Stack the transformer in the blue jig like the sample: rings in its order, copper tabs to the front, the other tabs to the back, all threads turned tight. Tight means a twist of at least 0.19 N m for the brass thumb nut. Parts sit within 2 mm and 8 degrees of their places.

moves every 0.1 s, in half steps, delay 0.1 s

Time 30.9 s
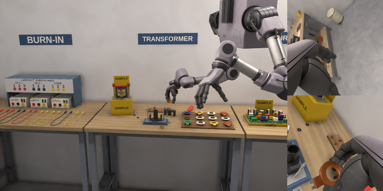C515 R543633719499600500454500589049t515515624i523579625m505578625r488542556l472540551e640582701 L571582529522595476596484523096t515512623i526395624m505394625r484394622l460398603e655570542

R390498481
R411504484
R446526490
R478548495
R497554499
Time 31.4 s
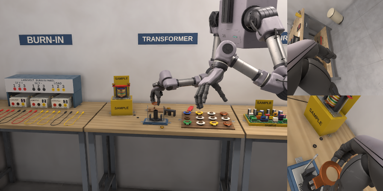C515 R520635715500600500454500589049t515515624i523579625m505578625r488542556l472540551e614585697 L571582529522595476596484523096t515512623i526395624m505394625r484394622l460398603e655570542

R500546500
R500526500
hold
hold
hold
R502504499
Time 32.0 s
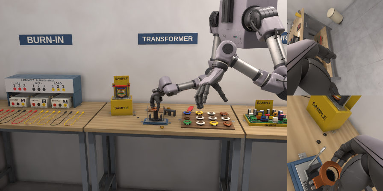C515 R520645715499600500454499589049t515515624i523579625m505578625r488542556l472540551e613585697 L571582529522595476596484523096t515512623i526395624m505394625r484394622l460398603e655570542

R502508499500498500500t500512499m500495499r500501500l500501499
R502510499
R502510499
R500512500
R500518500
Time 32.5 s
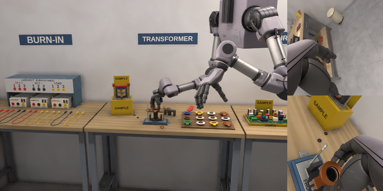C515 R520647714499600500453499588049t514515624i523579625m505578625r488543556l472540550e613585697 L571582529522595476596484523096t515512623i526395624m505394625r484394622l460398603e655570542

R500530500
R500542500
R500546500
R500544500
R500534500498500501500
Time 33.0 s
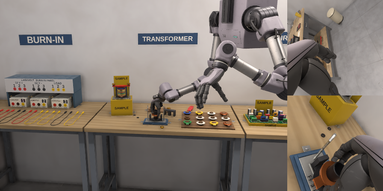C515 R520656714500600500453499588049t514515624i523579625m505578625r488543556l472540550e611585696 L571582529522595476596484523096t515512623i526395624m505394625r484394622l460398603e655570542

R500522500
R500510500
hold
hold
Rt501509499i500495499m500496499
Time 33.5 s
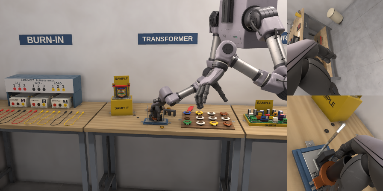C515 R520662714499600500453500588049t514515624i523579625m505578625r488543556l472540550e609585696 L571582529522595476596484523096t515512623i526395624m505394625r484394622l460398603e655570542

R500500500500498500500t500503500i500498500m500499500
Rt500499500i500501500m500501500
R500494500
R500476500t500499500i500501500m500501500
R500454500i500501500m500501500
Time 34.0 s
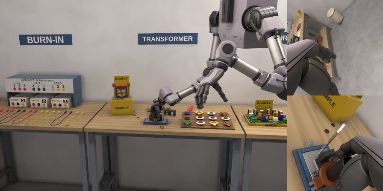C515 R520661714499600500453500588052t514513624i523580625m505580625r488543556l472540550e609585696 L571582529522595476596484523096t515512623i526395624m505394625r484394622l460398603e655570542

R501434502t501497500i500504500m500504500r500499503l500499503
R503426501t501494500i501507500m500507500r500499505l500499504
R520446501499498498500t501491500i501509500m500509500r500499505l500499504
R543480503501496497500t500491500i501508500m500509500r500499505l500499505
R578496506502492499500t500494500r500499504
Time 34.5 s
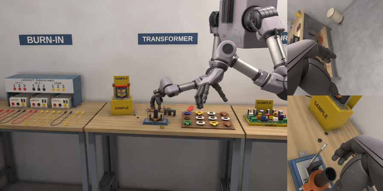C515 R521646714499600499452500588064t515507625i524587625m505587625r488542560l472539554e615585697 L571582529522595476596484523096t515512623i526395624m505394625r484394622l460398603e655570541

R606500509500490500500r500498504l500499504
R625502511500490500500l500499502
R623502513500490500500
R622500511500490500500
R625500511500488500500
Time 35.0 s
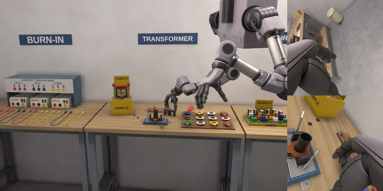C515 R550645717500600500445500583076t515501625i525592625m505592625r489540566l473538559e644581701 L571582529522595476596484523096t515512623i526395624m505394625r484394622l460398603e655570541

R627504512499488498500
R625510511499490498500
R622536511500490500500
R615560511500490500500
R589562508500492500500
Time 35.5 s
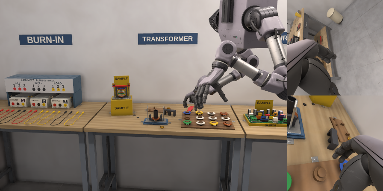C515 R584648720500600500436500577076t515501625i525592625m505592625r489540566l473538559e673564705 L571582529522595476596484523096t515512623i526395624m505394625r484394622l460398603e655570541

R554548505500494500500
R524526501
R507508500
hold
hold
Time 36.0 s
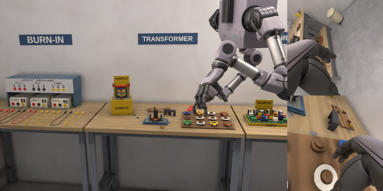C515 R598659721500600500433500574076t515501625i525592625m505592625r489540566l473538559e678560708 L571582529522595476596484523096t515512623i526395624m505394625r484394622l460398603e655570542

hold
R498518501t500501500i500498500m500498500
R497534499500502500500t500504500i499495500m500495500
R499528498t500508500i499492500m500492500
R499514498t500510500i499490500m500490500
Rt500504500i500495500m500495500
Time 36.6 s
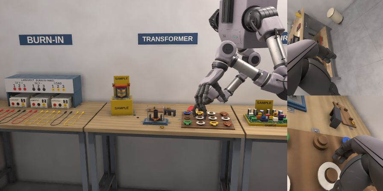C515 R598663721500600500433500574070t515504625i524588625m505589625r489540566l473538559e675562708 L571582529522595476596484523096t515512623i526395624m505394625r484394622l460398603e655570542

Rt500503500i500496500m500495500
Rt500503500
hold
Rt500502500
Rt501503500i500498500r500501498l500500498
Rt501504500i500497500m500497500r500500497
Rr500500497l500500497
Rt500504500r500500497
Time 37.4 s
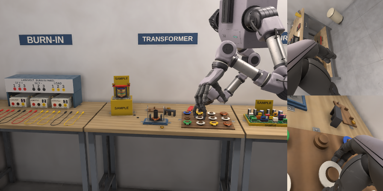C515 R598664721500600500433500574054t515511625i524580625m505580625r489540564l473538558e675563708 L571582529522595476596484523096t515512623i526395624m505394625r484394622l460398603e655570542

R500496500t500505500r500501498l500501498
R500476500
R496452501
R473426499500502500500
R443402497500506500500
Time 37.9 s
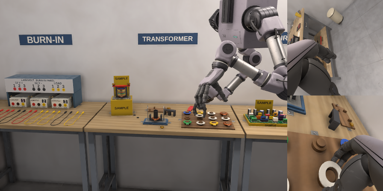C515 R597659721500600500433500574054t515511625i523580626m505579626r489541561l473539555e677560708 L571582529522595476596484523096t515512623i526395624m505394625r484394622l460398603e655570541

R411394492500510500500
R386398491500510500500
R371420489502512499500
R374452490502512499500
R370474487500512500500
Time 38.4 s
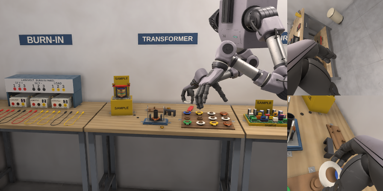C515 R576635720500600499439500579054t515511625i523580626m505579626r489541561l473539555e668569703 L571582529522595476596484523096t515512623i526395624m505394625r484394622l460398603e656570542

R374492490500512500500
R372500491501512502500
R375500491503512501500
R382504491502512499500
R392514492500510500500t499504499m500498499
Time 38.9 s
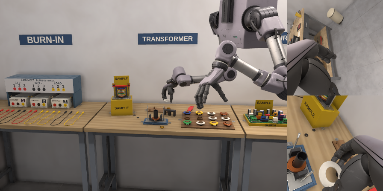C515 R538630716500600500449500586054t515511625i523580626m505579626r489541561l473539555e632584699 L571582529522595476596484523096t515512623i526395624m505394625r484394622l460398603e656570542

R424542493500508500500
R459566496
R487566499
R497550499499500503500
R502528499
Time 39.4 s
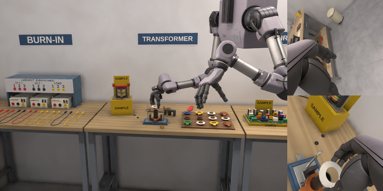C515 R520642715501600500455500589054t514511624i523580626m505580625r489541561l473539555e612585697 L571582529522595476596484523096t515512623i526395624m505394625r484394622l460398603e655570542

hold
hold
hold
R500502500499500503500
R502506499501500504500
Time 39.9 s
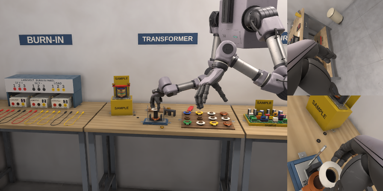C515 R520646715500600500455500589054t514511624i523580626m505580625r489541561l473539555e612585697 L571582529522595476596484523096t515512623i526395624m505394625r484394622l460398603e655570542

R503508501t501505501
R500510500
R498518501
R500528500
R500542500
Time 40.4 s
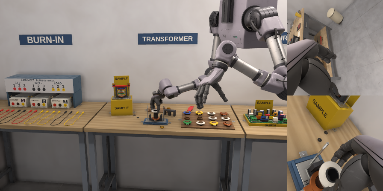C515 R520649715498600500455499589054t514511625i523580626m505580625r489541561l473539555e612585697 L571582529522595476596484523096t515512623i526395624m505394625r484394622l460398603e655570542

R500550500
R500544500
R500532500
R500518500
hold
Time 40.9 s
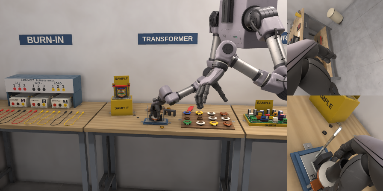C515 R520660715498600500455499589053t515511625i523580626m505580625r489541561l473539555e609585696 L571582529522595476596484523096t515512623i526395624m505394625r484394622l460398603e655570542

R500500500
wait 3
R500500500500498500500t500502500i500499500m500499500
Rt500501500i500499500m500499500
R499498503t500499500i500501500m500501500
R498494501
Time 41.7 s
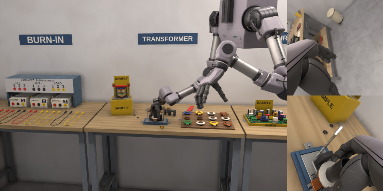C515 R520661715498600500454499589054t514511625i523580626m505580625r489541561l473539555e609585696 L571582529522595476596484523096t515512623i526395624m505394625r484394622l460398603e655570542

R500476500500498500500t500499500i500502500m500502500
R502452499t500499500i500502500
R501424502t500495500i500505500m500505500
R501406502t500492500i501509500m500509500r500499502l500499502
R511408505t501494500m500508500r500499504l500499503
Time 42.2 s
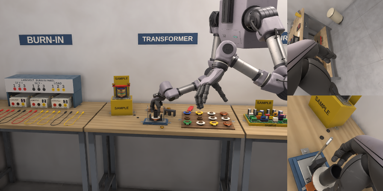C515 R520650715498600500453499588060t514508625i524583626m505583625r489541561l473539555e613585697 L572582529522595476596484523096t515512623i526395624m505394625r484394622l460398603e655570541

R527420511l500499503
R559456524r500500503l500500502
R591486536t500500499l500500502
R611500545
R614502547
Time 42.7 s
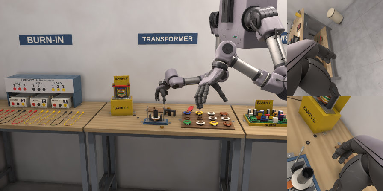C515 R532633720498600500453499588073t515503625i524591626m505590625r489540566l473538559e627585703 L571582529522595476596484523096t515512623i526395624m505394625r484394622l460398603e655570541

R614500547499500498500
R619502546
R616504546
R616510546
R617536547
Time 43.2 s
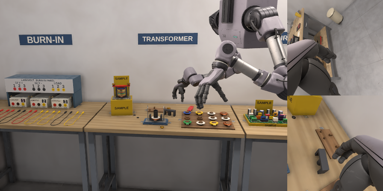C515 R561634732499600500453500588073t515503624i524591626m505590625r489540566l473538560e657572720 L571582529522595476596484523096t515512623i526395624m505394625r484394622l460398603e655570541

R617564547501500497500
R611582545
R601590541
R577576531
R544550516
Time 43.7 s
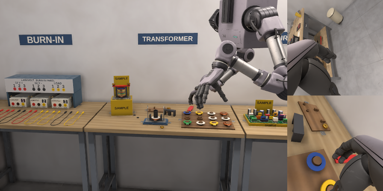C515 R595651746500600500453500588073t515503624i524591626m505590625r489540566l473538560e673556730 L571582529522595476596484523096t515512623i526395624m505394625r484394622l460398603e655570541

R519526507
R506508501
hold
hold
R499518498500502500500t500503500i500499500m500498500
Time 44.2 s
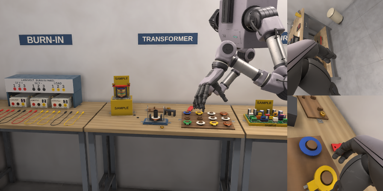C515 R602658748500600500453500588073t515503624i524591626m505590625r489540566l473538560e674556729 L571582529522595476596484523096t515512623i526395624m505394625r484394622l460398603e655570542

R499534498502504499500t500507500i500496500m500495500
R499526496t500510500i499492500m500492500
R499512498t500511500i499490500m500490500
R500504500t500505500i499489500m500489500
Rt500498500i500496500m500495500
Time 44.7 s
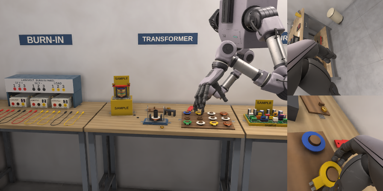C515 R601664747500600500455500589053t515513624i524581626m505581625r489540566l473538560e671560727 L571582529522595476596484523096t515512623i526395624m505394625r484394622l460398603e655570542

R500500500t500499500m500500499
Rt500506500i500499500m500500499r500500499l500500499
Rt501511499i500496499m500497499r500500497l500500497
Rt501512499i500495499m500495499
Ri500494499r500500497l500500497
